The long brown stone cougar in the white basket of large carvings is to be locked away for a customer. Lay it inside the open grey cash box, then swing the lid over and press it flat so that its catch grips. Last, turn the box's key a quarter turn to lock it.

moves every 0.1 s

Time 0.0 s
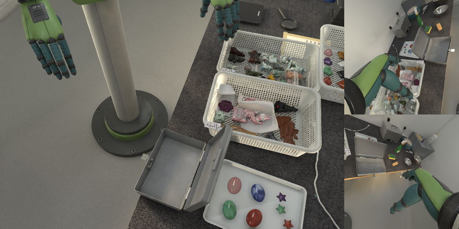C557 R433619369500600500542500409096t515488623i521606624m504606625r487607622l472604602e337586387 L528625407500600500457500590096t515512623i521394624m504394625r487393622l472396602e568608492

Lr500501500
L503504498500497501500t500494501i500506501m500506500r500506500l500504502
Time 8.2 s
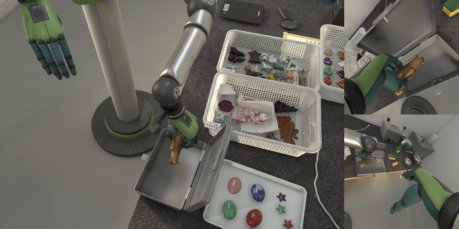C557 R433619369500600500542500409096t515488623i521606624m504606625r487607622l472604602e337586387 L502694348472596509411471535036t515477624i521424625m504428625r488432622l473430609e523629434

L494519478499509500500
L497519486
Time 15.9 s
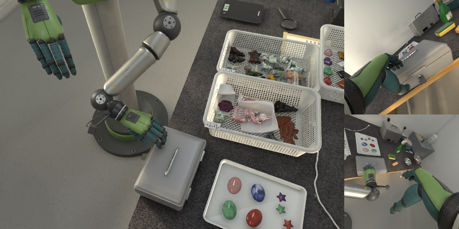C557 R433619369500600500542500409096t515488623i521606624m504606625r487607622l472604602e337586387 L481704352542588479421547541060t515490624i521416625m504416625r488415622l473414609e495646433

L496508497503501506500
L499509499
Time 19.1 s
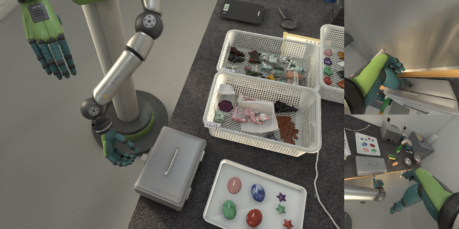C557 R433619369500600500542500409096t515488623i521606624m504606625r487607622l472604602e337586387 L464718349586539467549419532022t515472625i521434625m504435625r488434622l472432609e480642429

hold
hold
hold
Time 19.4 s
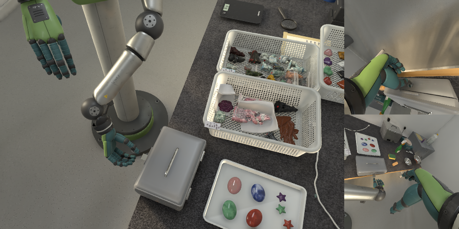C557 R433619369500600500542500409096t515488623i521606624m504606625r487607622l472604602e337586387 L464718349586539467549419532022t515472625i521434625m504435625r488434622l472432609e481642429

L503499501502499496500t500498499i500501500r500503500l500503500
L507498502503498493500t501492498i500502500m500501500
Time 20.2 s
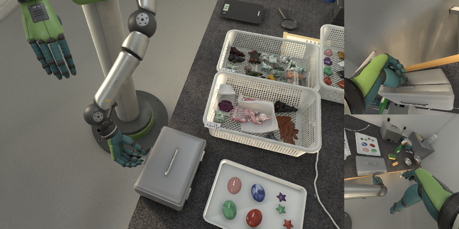C557 R433619369500600500542500409096t515488623i521606624m504606625r487607622l472604602e337586387 L472717348590533472540411522009t515464624i521440625m504439625r488440622l472438609e475640428

Li500504500m500504500r500505500l500506500
Li500506500m500505500r500505500l500506500
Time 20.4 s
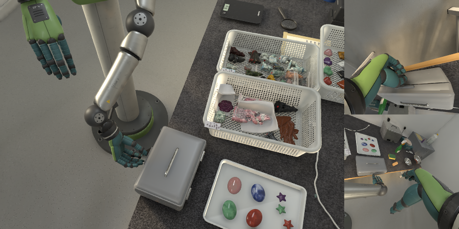C557 R433619369500600500542500409096t515488623i521606624m504606625r487607622l472604602e337586387 L472717348590533472539411521010t515467625i521442626m504442625r488443622l472441609e473639428

Li500506500m500505500r500505500l500506500
L501500500i500506500m500500499r500505500
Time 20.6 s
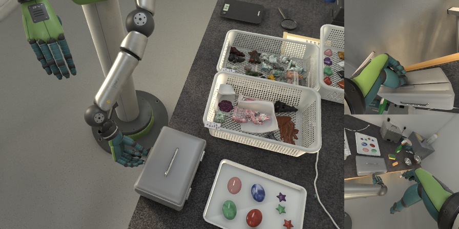C557 R433619369500600500542500409096t515488623i521606624m504606625r487607622l472604602e337586387 L472717348590533472540411521008t515468625i521446626m504443626r488446622l472445609e473640428

Lt501491498i500503499m500502499r500504500l501503500
L501500500499500500500t502481494i499507496m500505498
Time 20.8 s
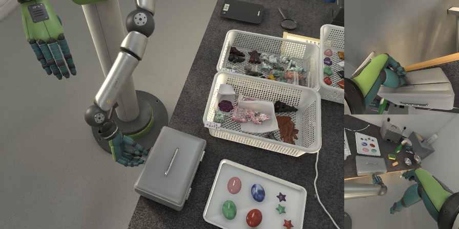C557 R433619369500600500542500409096t515488623i521606624m504606625r487607622l472604602e337586387 L473717348590533472540411521005t515466624i521449626m504443625r488449622l472447609e474640428

L500500500494500502500t503471487i499512493m500508496
L500501500488499504500t503474487i499513493m501509495
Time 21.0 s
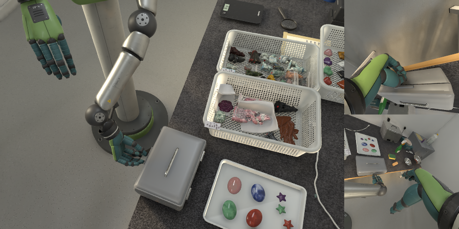C557 R433619369500600500542500409096t515488623i521606624m504606625r487607622l472604602e337586387 L473717348590533471540412525000t515460623i521449624m504443626r488450622l473448609e477640429

L499502500482498506500t504474487i499513493m501510495
L499502500477498508500t505473486i499513493m501512494e536515512
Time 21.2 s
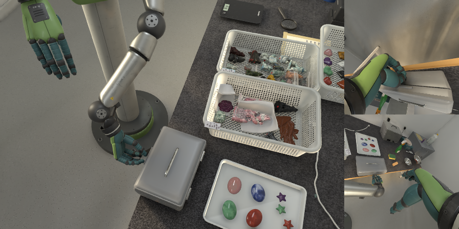C557 R433619369500600500542500409096t515488623i521606624m504606625r487607622l472604602e337586387 L473717348589533468543417536000t514460623i520450624m505443625r488450622l473448609e484642430

L499502500475498510500
L499502500474498511500i499512494
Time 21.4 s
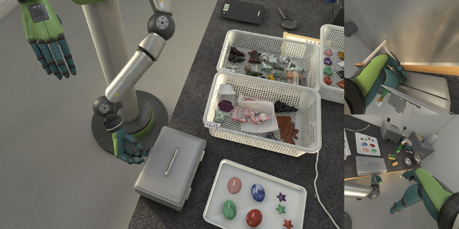C557 R433619369500600500542500409096t515488623i521606624m504606625r487607622l472604602e337586387 L473717348587533464548429551000t513460622i522451623m505442626r488450622l473448609e492646433

L499502499474498512500e521520520
L499502499474498512500e516521522
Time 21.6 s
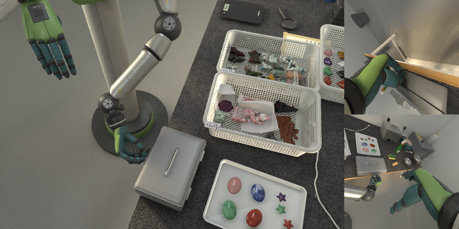C557 R433619369500600500542500409096t515488623i521606624m504606625r487607622l472604602e337586387 L473718348585533459553445564000t511459622i517450623m505442626r488450622l473448609e497650437

L500501499474498512500t510474487m500514493
L500501499473499512500
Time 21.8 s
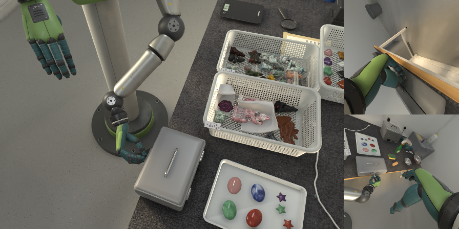C557 R433619369500600500542500409096t515488623i521606624m504606625r487607622l472604602e337586387 L472718347582533454556463574000t510459622i517450623m505441626r488450622l473448609e499654441

L500500499474499512500
L500500500474499512500
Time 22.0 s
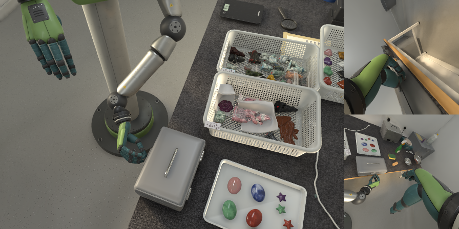C557 R433619369500600500542500409096t515488623i521606624m504606625r487607622l472604602e337586387 L472718347580531448558483580000t510459622i517450623m505441626r488450622l473448609e500657444

L500500500474500512500t512474487m500516492
L501499500474500513500
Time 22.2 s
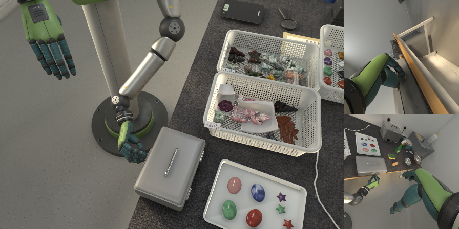C557 R433619369500600500542500409096t515488623i521606624m504606625r487607622l472604602e337586387 L472719347577528443558504581000t510459622i517450623m505441626r488450622l473448609e499659447

L501499500475500513500
L501499500477500512500
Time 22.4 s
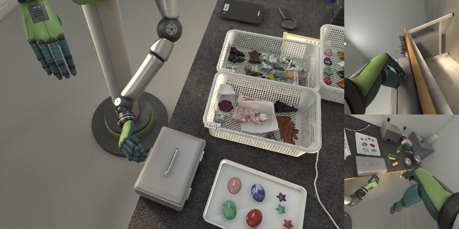C557 R433619369500600500542500409096t515488623i521606624m504606625r487607622l472604602e337586387 L472719347574525438557524578000t511459622i517450623m505441626r488450622l473448609e496661448

L501498500479501510500
L501499500482501509500
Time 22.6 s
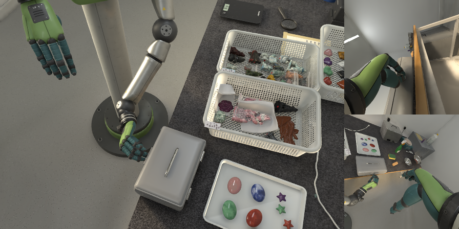C557 R433619369500600500542500409096t515488623i521606624m504606625r487607622l472604602e337586387 L472719347572521434555540573000t511459622i517450623m505441626r488450622l473448609e492662448

L501499500485500508500t513474487m500517491
L500498500488500506500
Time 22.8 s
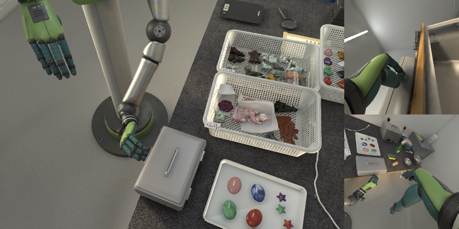C557 R433619369500600500542500409096t515488623i521606624m504606625r487607622l472604602e337586387 L472719346571518431553552568000t511459622i517450623m505441626r488450622l473448609e485663448

hold
L500499500498500502500
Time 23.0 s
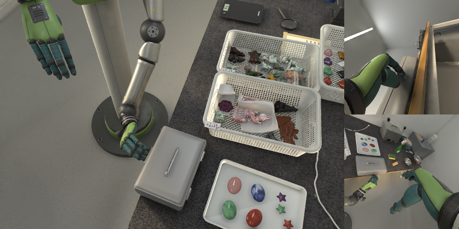C557 R433619369500600500542500409096t515488623i521606624m504606625r487607622l472604602e337586387 L472718346570516430552556565000t511460622i517450623m504442626r488450622l473448609e481663448

hold
hold
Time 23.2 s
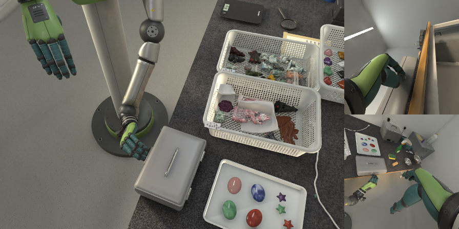C557 R433619369500600500542500409096t515488623i521606624m504606625r487607622l472604602e337586387 L472719346570516430551557565000t512460622i517450623m504442625r488450622l473448609e481663448

Lt513473486m500515492
hold
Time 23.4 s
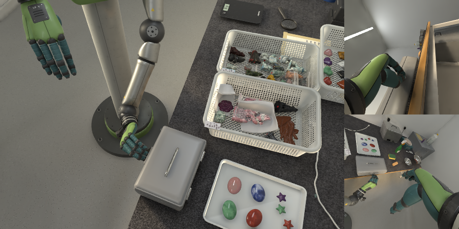C557 R433619369500600500542500409096t515488623i521606624m504606625r487607622l472604602e337586387 L472719346570516430551557565000t512460622i517450623m504442625r488450622l473448609e481663448

L501499501501500499500t507486495i502507497m501508496
L501499501505500498500t500499500i500501500m502500500
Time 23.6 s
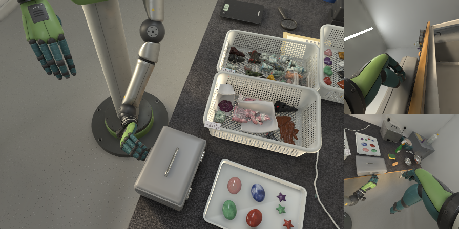C557 R433619369500600500542500409096t515488623i521606624m504606625r487607622l472604602e337586387 L472719346570516431552556565000t512460622i518450624m503442625r488450622l473448609e482663448

L501499500507499497500t500501500i499499500m501499500r500499500l500499500
L501498500508499496500t499501499i499498499m500498500r500498500l500498500
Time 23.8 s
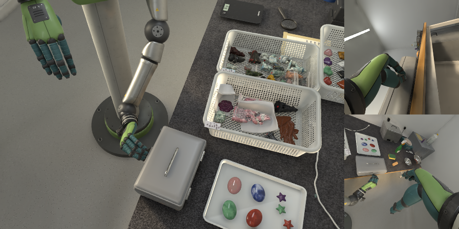C557 R433619369500600500542500409096t515488623i521606624m504606625r487607622l472604602e337586387 L472718346571518432552551568002t512462623i517449624m504441625r488450622l473448609e486663448

L498499501506500497500t500499499i500500499m500499500r500499500l500499500
L493500503t500499500m500499500r500499500l500499500
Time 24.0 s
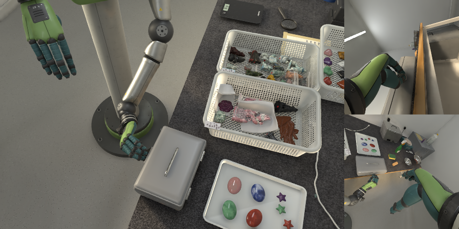C557 R433619369500600500542500409096t515488623i521606624m504606625r487607622l472604602e337586387 L472718347572519433554546571003t511462622i517447623m504441625r488449622l473447609e489663448

L487500505t501506501i499492501m500494500r500492500l499492500
L481498507501500500500t502515501i501484501m500488500r500485500l500485500
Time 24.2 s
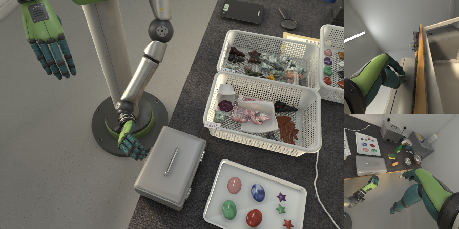C557 R433619369500600500542500409096t515488623i521606624m504606625r487607622l472604602e337586387 L469718348572520433554546571006t512463623i517446624m504439625r488447622l472445609e489663449

L476496509t503518501i502481501m500488500r500480500l500482500
L471493511t502511501i503488501m500493500r500487500
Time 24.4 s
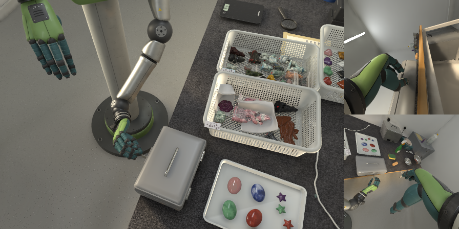C557 R433619369500600500542500409096t515488623i521606624m504606625r487607622l472604602e337586387 L464717350572520433554545571029t513475624i518433625m504430625r488434622l472433610e488664450

L470491512i503495501r500493500l500493500
L471490511
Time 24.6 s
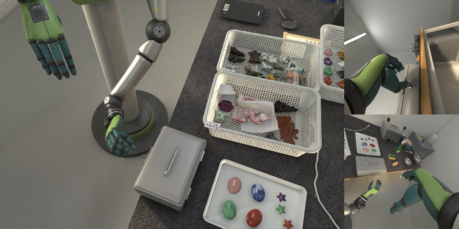C557 R433619369500600500542500409096t515488623i521606624m504606625r487607622l472604602e337586387 L457715352572520433554545571037t514479624i520428625m504427625r488428622l472427610e486664450

L476491509t501499500
L481492507
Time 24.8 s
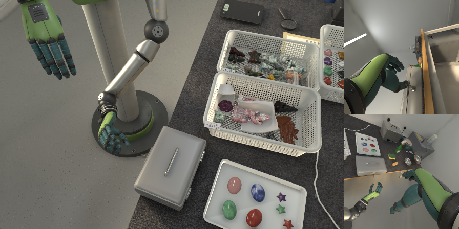C557 R433619369500600500542500409096t515488623i521606624m504606625r487607622l472604602e337586387 L452713354572520433554545571037t514479624i521428626m504427625r488427622l472426610e484665451

L488494505
hold
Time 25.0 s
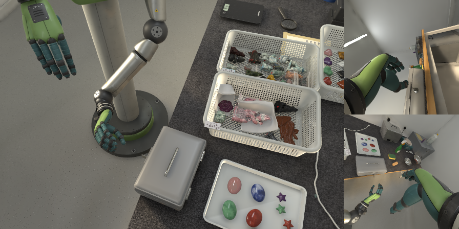C557 R433619369500600500542500409096t515488623i521606624m504606625r487607622l472604602e337586387 L449711355572520433554545571036t515479624i521428626m504427625r488427622l472426610e484665451

L499500500
hold
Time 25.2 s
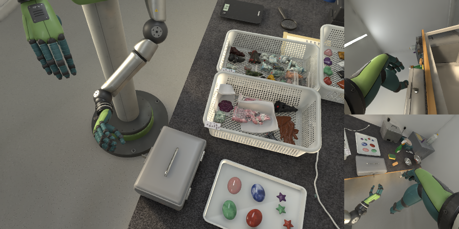C557 R433619369500600500542500409096t515488623i521606624m504606625r487607622l472604602e337586387 L449711355572520433554545571036t515478624i521428626m504427625r488427622l472426610e483665451

hold
hold
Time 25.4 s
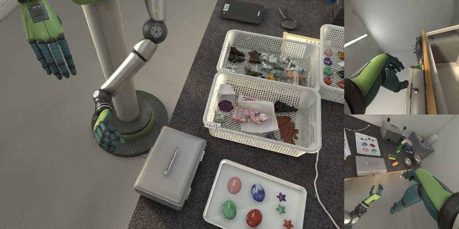C557 R433619369500600500542500409096t515488623i521606624m504606625r487607622l472604602e337586387 L449711355572520433554545571036t515478624i521428626m504427625r488427622l472426610e483665451

hold
hold
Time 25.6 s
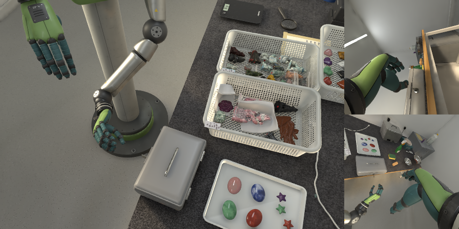C557 R433619369500600500542500409096t515488623i521606624m504606625r487607622l472604602e337586387 L449711355572520433554545571036t515478624i521428626m504427625r488427622l472426610e483665451

hold
hold
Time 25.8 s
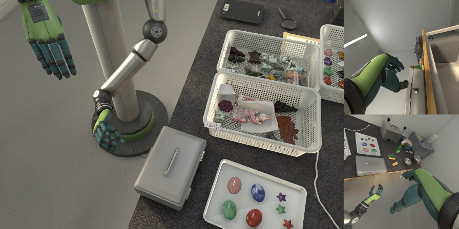C557 R433619369500600500542500409096t515488623i521606624m504606625r487607622l472604602e337586387 L449711355572520433554545571036t515478624i521428626m504427625r488427622l472426610e483665451

hold
hold
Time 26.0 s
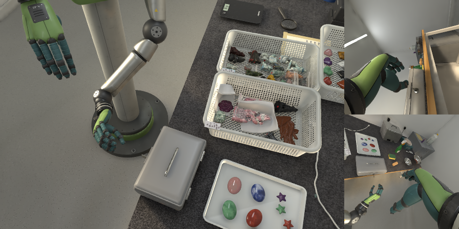C557 R433619369500600500542500409096t515488623i521606624m504606625r487607622l472604602e337586387 L449711355572520433554545571036t515478624i521428626m504427625r488427622l472426610e483665451

done
